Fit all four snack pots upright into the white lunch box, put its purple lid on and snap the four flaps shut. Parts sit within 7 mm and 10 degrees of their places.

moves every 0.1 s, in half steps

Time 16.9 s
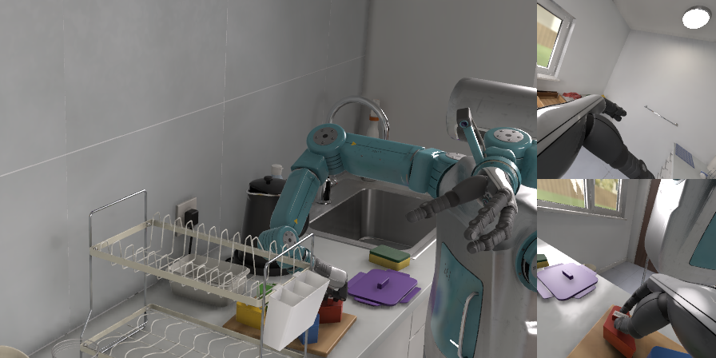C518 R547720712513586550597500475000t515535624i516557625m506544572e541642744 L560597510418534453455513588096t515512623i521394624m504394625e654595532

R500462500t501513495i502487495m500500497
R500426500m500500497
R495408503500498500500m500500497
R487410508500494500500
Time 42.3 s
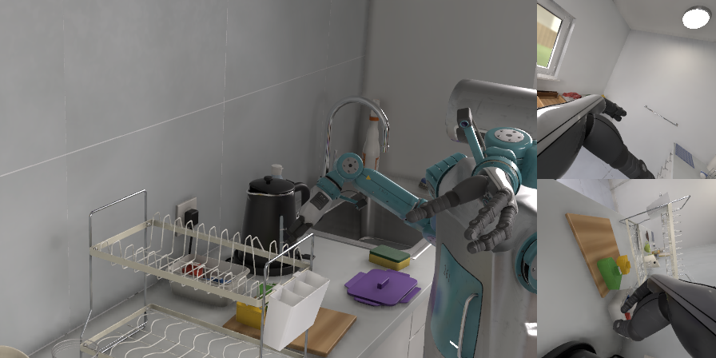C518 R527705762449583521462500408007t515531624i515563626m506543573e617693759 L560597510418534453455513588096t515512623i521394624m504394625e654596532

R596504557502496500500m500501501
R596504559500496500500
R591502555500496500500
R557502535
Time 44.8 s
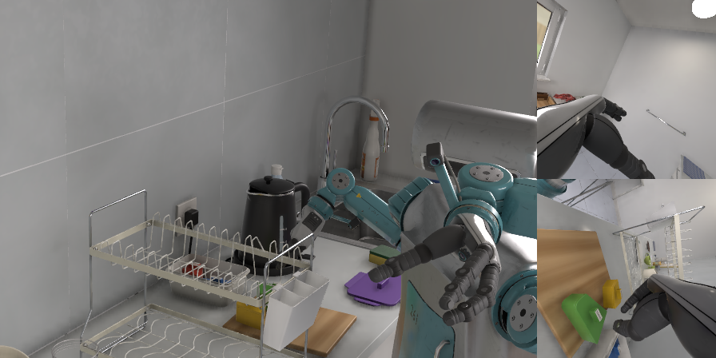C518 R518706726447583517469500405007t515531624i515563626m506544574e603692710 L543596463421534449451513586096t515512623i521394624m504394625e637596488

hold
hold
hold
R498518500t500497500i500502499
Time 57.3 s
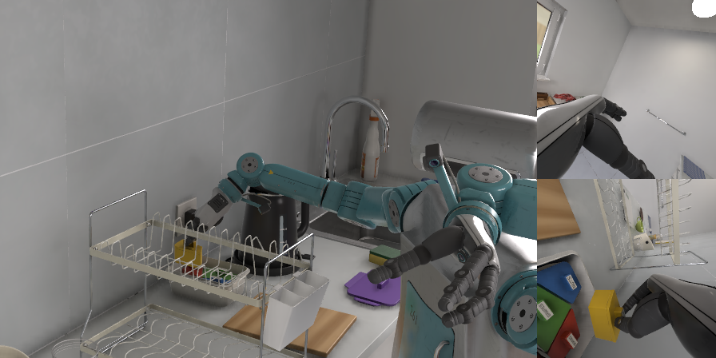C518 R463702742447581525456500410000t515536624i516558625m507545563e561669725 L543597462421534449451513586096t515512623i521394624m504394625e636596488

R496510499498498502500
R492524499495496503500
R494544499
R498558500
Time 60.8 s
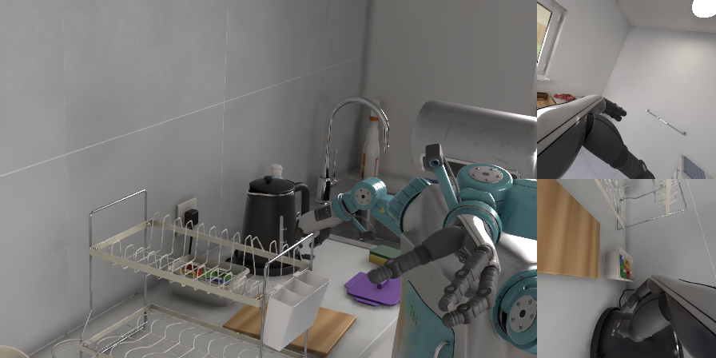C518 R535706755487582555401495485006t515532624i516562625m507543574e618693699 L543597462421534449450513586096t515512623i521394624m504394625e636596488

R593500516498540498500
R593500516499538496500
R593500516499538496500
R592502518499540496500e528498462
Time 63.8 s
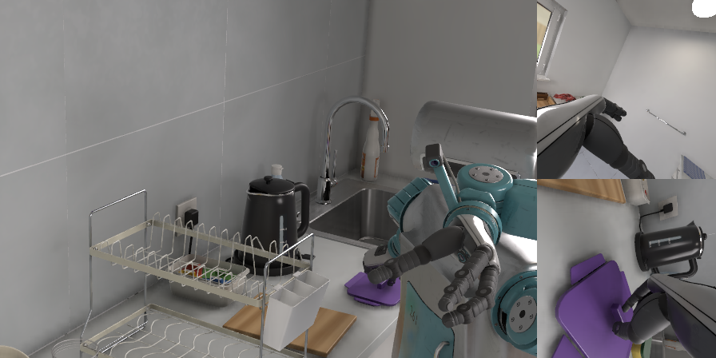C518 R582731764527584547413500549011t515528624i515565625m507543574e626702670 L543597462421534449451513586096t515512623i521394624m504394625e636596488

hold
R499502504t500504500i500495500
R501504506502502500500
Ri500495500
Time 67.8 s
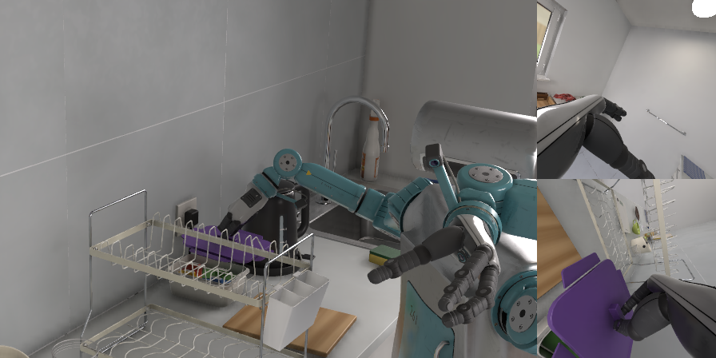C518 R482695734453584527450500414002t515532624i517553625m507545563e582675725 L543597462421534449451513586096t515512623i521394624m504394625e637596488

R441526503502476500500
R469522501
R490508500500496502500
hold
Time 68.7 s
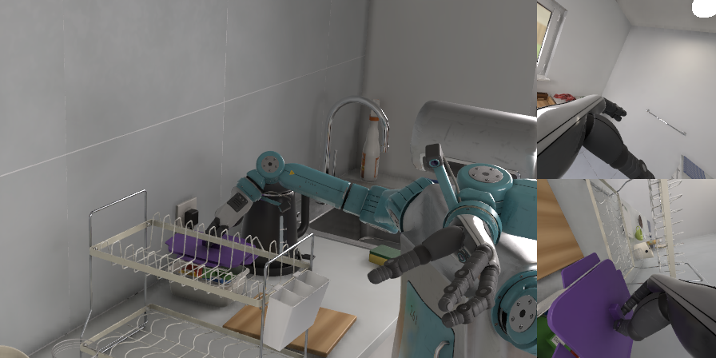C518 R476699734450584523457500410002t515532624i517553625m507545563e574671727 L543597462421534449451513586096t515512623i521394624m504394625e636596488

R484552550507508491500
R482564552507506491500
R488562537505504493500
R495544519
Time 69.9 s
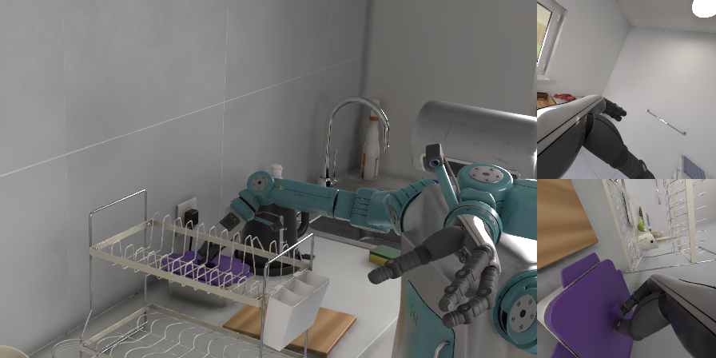C518 R473715743453586522452497412003t515532624i517553626m507545563e568672726 L543597462421534449451513586096t515512623i521394624m504394625e636596488

R509504497
R507504497
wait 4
Rt501507498i500494498
R502506500t501500500i500499500
Rt500499500i500501500
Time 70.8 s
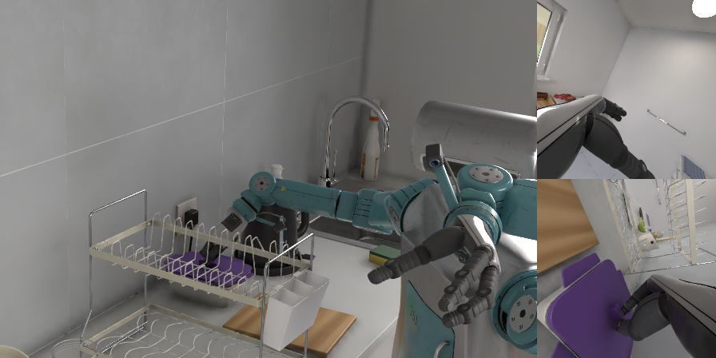C518 R474715743453586522453497412003t515531624i517554626m507545563e569672726 L543597462421534449451513586096t515512623i521394624m504394625e636596488

Rt500498500i500502500
Rt500498500i500502500
R502500500t500498500i500503500
R502474500t501492500i499514500m500498503
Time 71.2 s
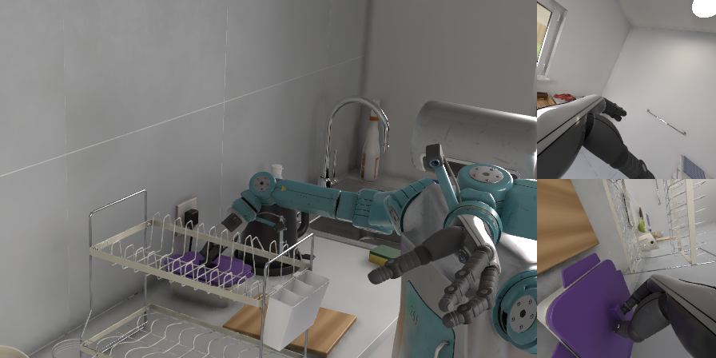C518 R474715743454586522452497412007t515529624i517556626m507545563e569672726 L543597462421534449451513586096t515512623i521394624m504394625e636596488

R500448500t501487500i499521498m500499503
R500456500t500484500i499521499m500499508
R500482500t500483500i499518500
Rm499500506
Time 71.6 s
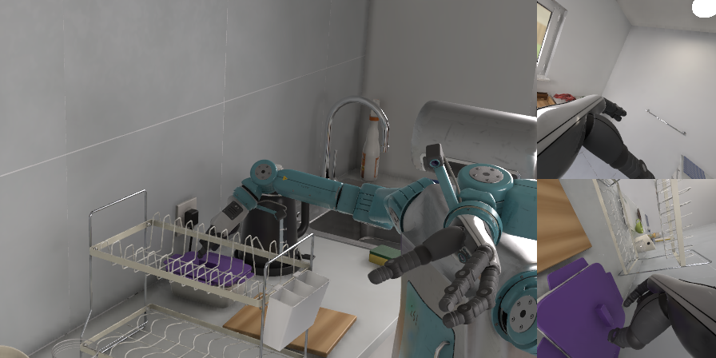C518 R474708743454586522452497412030t515515625i516577625m507544568e569669727 L543597462421534449450513586096t515512623i521394624m504394625e637596488

Rt500495500m499500504
Rt500501500
Rm500500502
hold
hold
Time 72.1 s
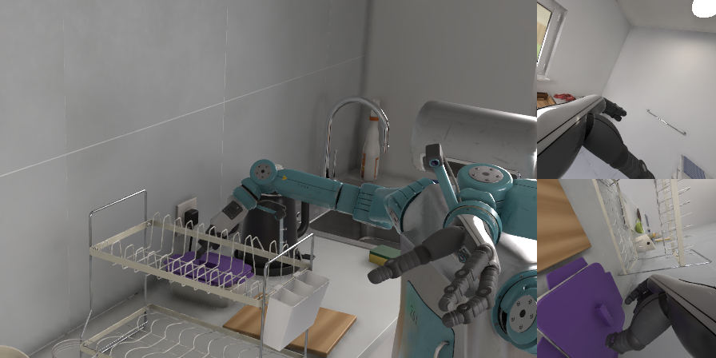C518 R474708743454586522452497412040t515509625i515584626m506544574e569669727 L543597462421534449451513586096t515512623i521394624m504394625e636596488

R513500494490510500500
R526498488480522501500
R534498487475528502500
R534498489475528502500
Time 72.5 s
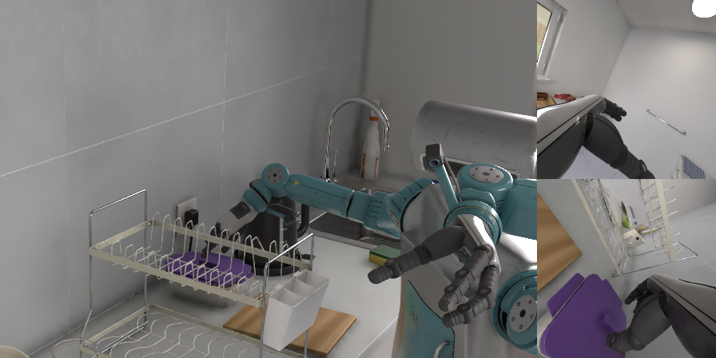C518 R479707740456588517439485422040t515509625i515584626m506544574e576674726 L543597462421534449451513586096t515512623i521394624m504394625e636596488

R532498489477528505500
R532498487477528506500
R532498487476528508500
R532500487478528509500
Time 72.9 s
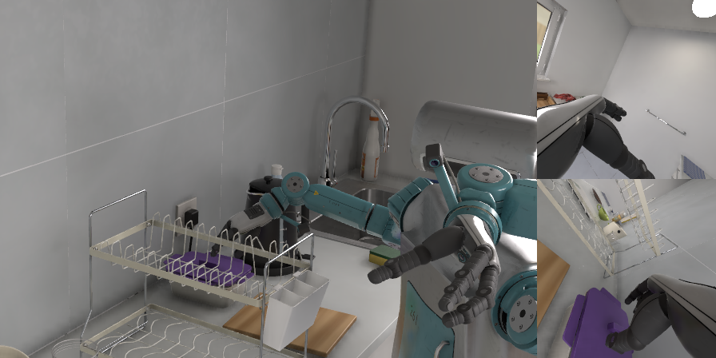C518 R486707737455588511426470440040t515509625i515584626m506544574e587681722 L543597462421534449450513586096t515512623i521394624m504394625e636596488

R532500487478528511500
R532502487480528513500
R532512487482526513500
R528526490484522512500
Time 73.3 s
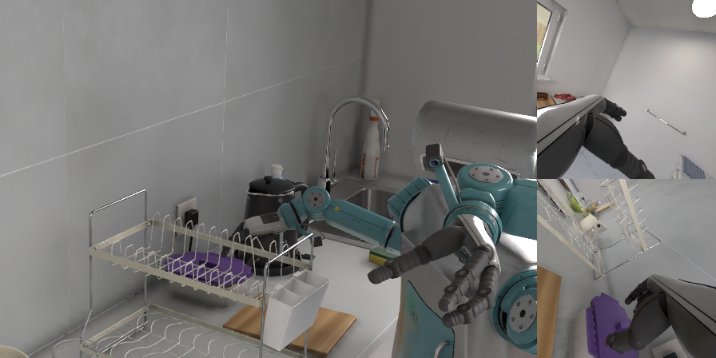C518 R493708735449585509419456461040t515509625i515584626m506544574e598689714 L543597462421534449450513586096t515512623i521394624m504394625e636596488

R515548494491512507500
R503562496
R494548501
R491514505
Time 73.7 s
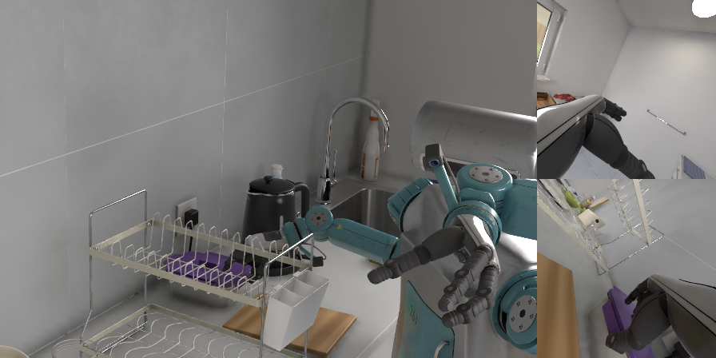C518 R493718734447585508419453465039t515510625i515584626m506544574e600694709 L543597462421534449451513586096t515512623i521394624m504394625e636596488

R497466504
R503432507500504500500
R489438529500512500500
R471466558500520500500
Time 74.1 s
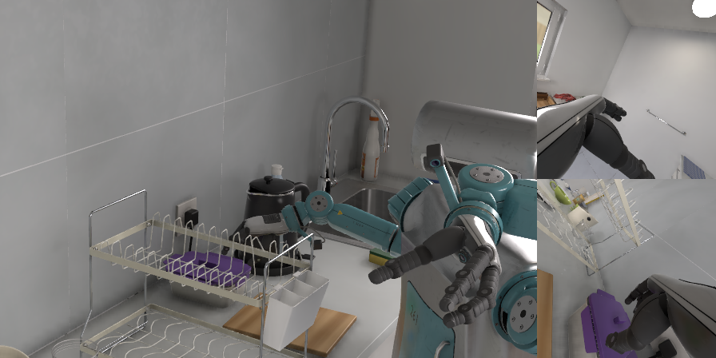C518 R492707739448585511417453470039t515510625i515584626m506544574e600690713 L544597462421534449450513586096t515512623i521394624m504394625e636596488

R456488576500524500500
R453498578500526500500
R461512569500524500500
R469530554500518500500
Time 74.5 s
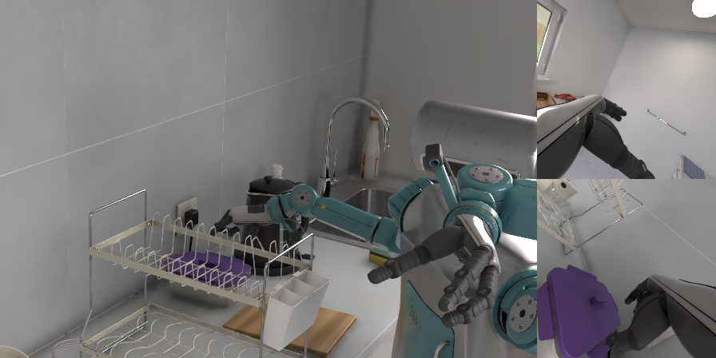C518 R483708754451585519413453485039t515510625i515584626m506544574e590687718 L543597462421534449451513586096t515512623i521394624m504394625e636596488

R483552532502512500500
R492562511
R497546495
R495512491500500500500
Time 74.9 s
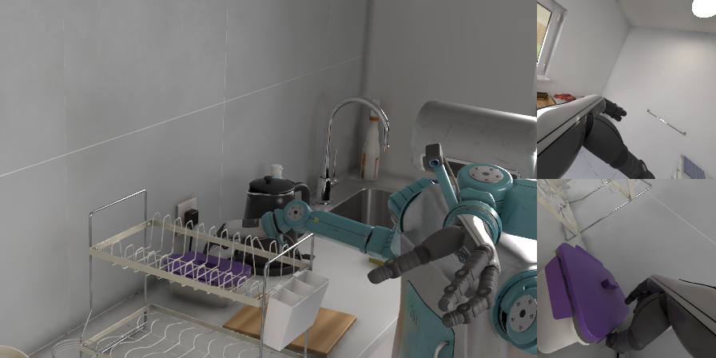C518 R481718757451585522413453487039t515510625i515584626m506544574e587690716 L543597462421534449451513586096t515512623i521394624m504394625e636596488

R496466497501500496500
R495430505504500490500
R483438503507500481500
R470468495509502471500
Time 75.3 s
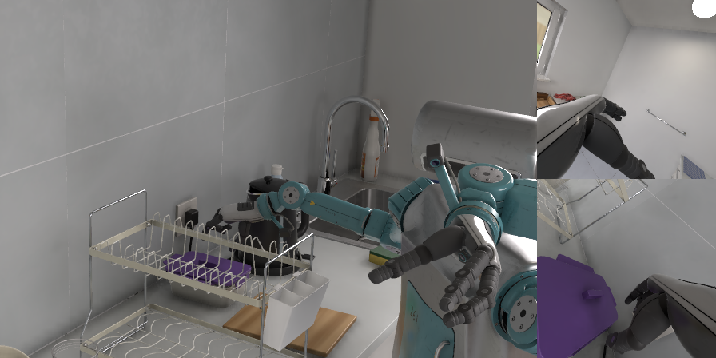C518 R479707757460588524408463486039t515510625i515584626m506544574e585683721 L544597462421534449450513586096t515512623i521394624m504394625e636596488

R463488492511502467500
R463496490513502468500
R463498490513502466500
R463498490513502466500
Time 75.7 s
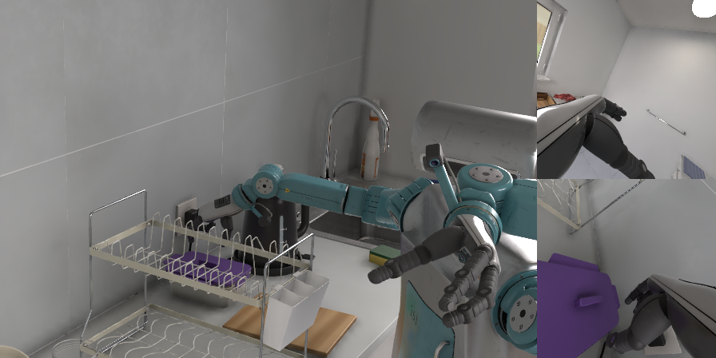C518 R472707755484593533402488485039t515510625i515584626m506544574e574670727 L543597462421534449450513586096t515512623i521394624m504394625e636596488

R463500490515502468500
R463502488515502468500
R463500488515502468500
R466498495515504468500e396352476
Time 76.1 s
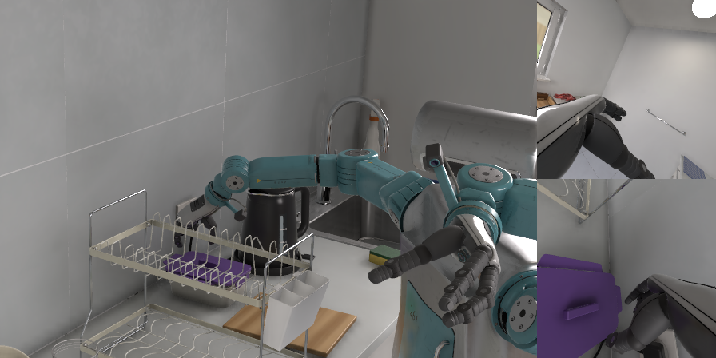C518 R465707753504590543401511486039t515510625i515584626m506544574e557650729 L543597462421534449450513586096t515512623i521394624m504394625e636596488

R466498497517504468500
R463502490517502468500
R461514488514500472500
R467530489512500478500
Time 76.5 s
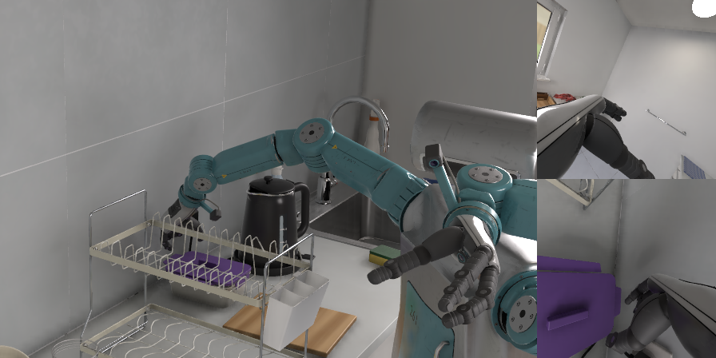C518 R459708753525581553406534492039t515510625i515584626m506544574e534632716 L543597462421534449450513586096t515512623i521394624m504394625e636596488

R483552491506500487500
R495564495503500494500e461530468
R504546499e483510481
R509512497e499488496
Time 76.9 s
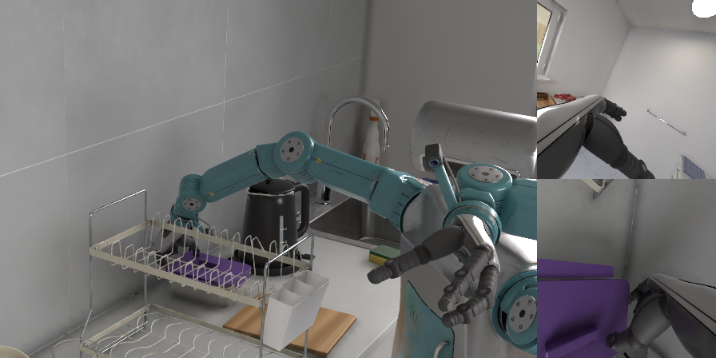C518 R457719751530578555409540493039t515510625i515584626m506544574e524637708 L543597462421534449450513586096t515512623i521394624m504394625e637596488

R504464499
R499432496496500501500
R508438473486496500500
R526464447476494496500
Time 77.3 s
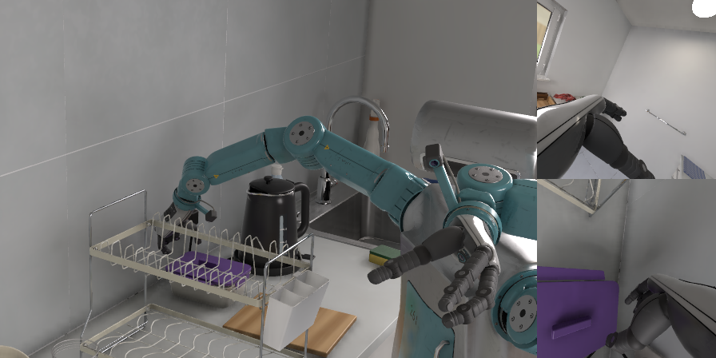C518 R459708747529581550409539488040t515510625i515584626m506544574e528630711 L543597462421534449450513586096t515512623i521394624m504394625e637596488

R537484433470492495500
R539498431470492495500
R534514437472494496500
R526530447479494495500
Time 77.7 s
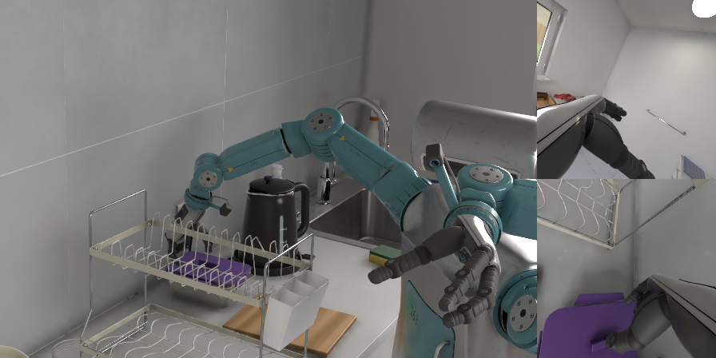C518 R466709733529589535411538476040t515510625i515584626m506544574e538627717 L543597462421534449451513586096t515512623i521394624m504394625e636596488

R515550470486496496500
R505562491
R505546505
R505518509
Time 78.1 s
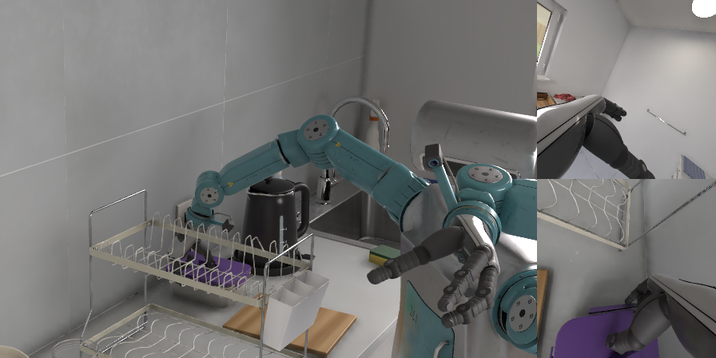C518 R468719731530590532412539473039t515510625i515584626m506544574e536631717 L543597462421534449451513586096t515512623i521394624m504394625e636596488

R505504507
hold
R500500502
hold
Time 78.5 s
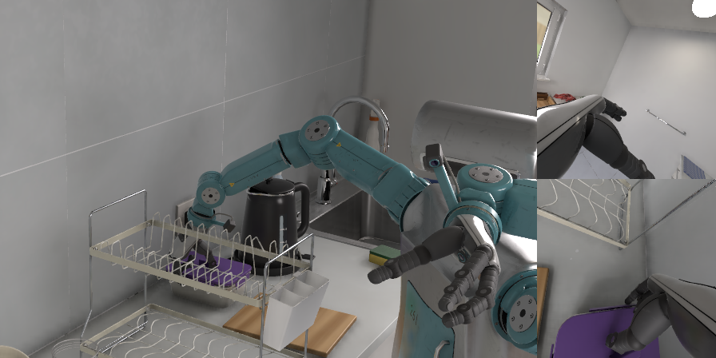C518 R468719731530590532412538473040t515510625i515584626m506544574e537631718 L543597462421534449451513586096t515512623i521394624m504394625e637596488

R500492498e509502505
R499454492502500502500
R502418488
R512424488503496505500e547484524
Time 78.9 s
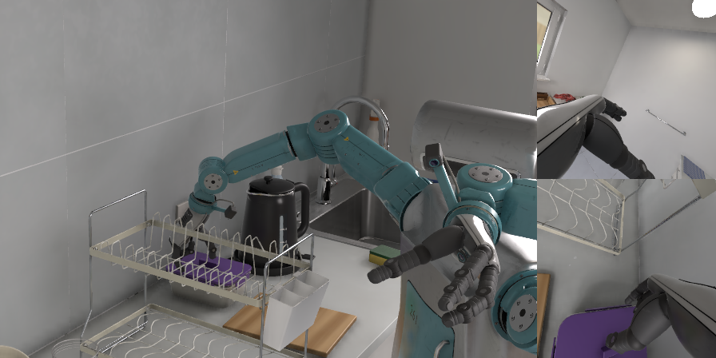C518 R469708730528590533411537473040t515510625i515584626m506544574e541628720 L543597462421534449450513586096t515512623i521394624m504394625e637596488

R522452489505492509500e556510533
R524468490504492511500e556510529
R522470489504492511500e546496519
R525464486504490511500e542462506
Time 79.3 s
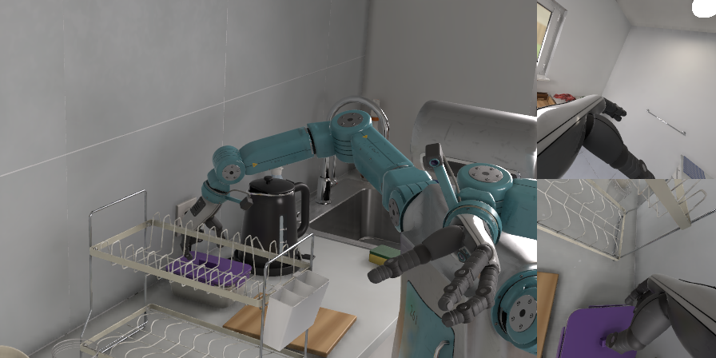C518 R473700728518591537410531469040t515510625i515584626m506544574e552629726 L543596462421534449451513586096t515512623i521394624m504394625e637596488

R537454483505486517500e552418494
R551446486507484521500e569404486
R561438485508482524500
R566436482508480526500
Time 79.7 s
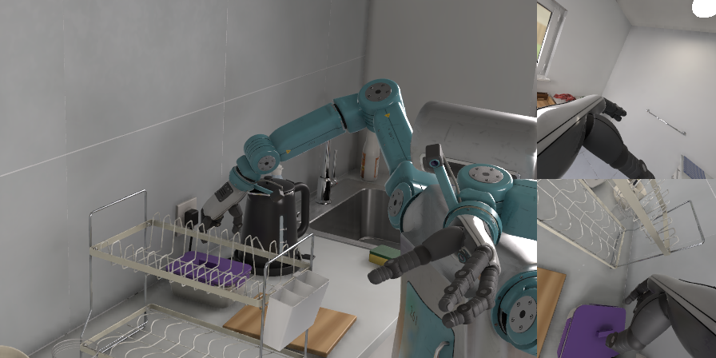C518 R482690725501590543410520460040t515510625i515584626m506544574e566611723 L543597462421534449450513586096t515512623i521394624m504394625e636596488

R549454485505484519500
R521482493
R502500500
hold
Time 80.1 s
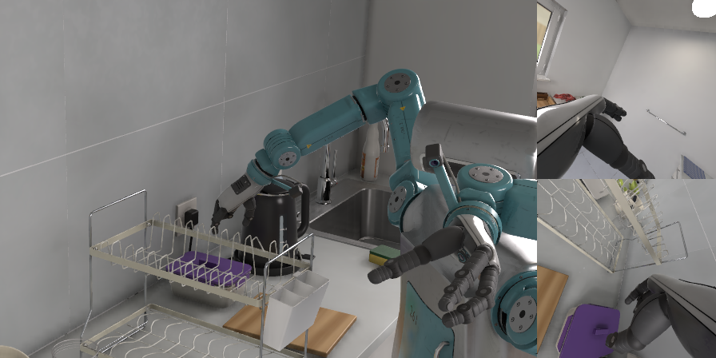C518 R487684723490589545412513454040t515510625i515584626m506544574e576604721 L543597462421534449451513586096t515512623i521394624m504394625e637596488

hold
hold
hold
hold
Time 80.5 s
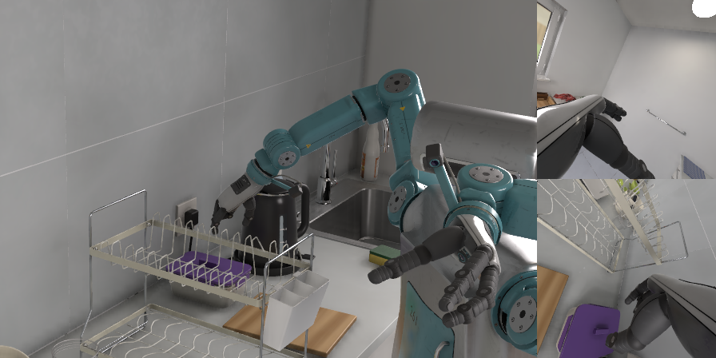C518 R488684723490589545412513454040t515510625i515584626m506544574e576604721 L543597462421534449450513586096t515512623i521394624m504394625e636596488

hold
hold
hold
hold
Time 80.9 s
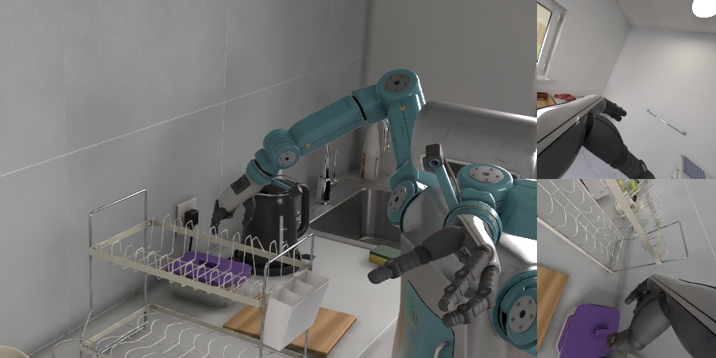C518 R488684723490589545412513454040t515510625i515584626m506544574e576604721 L543597462421534449451513586096t515512623i521394624m504394625e636596488

hold
hold
hold
hold
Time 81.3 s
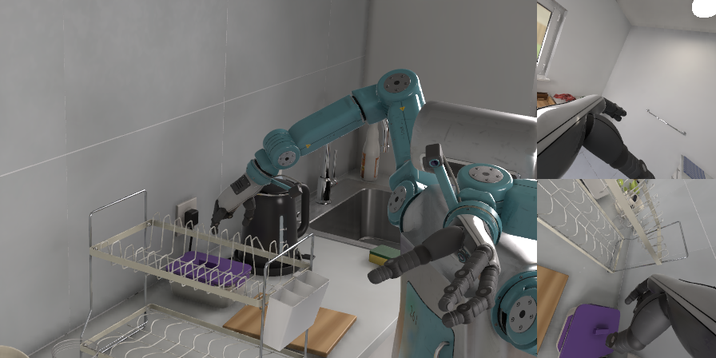C518 R488684723490589545412513454040t515510625i515584626m506544574e576604721 L543597462421534449451513586096t515512623i521394624m504394625e636596488

done
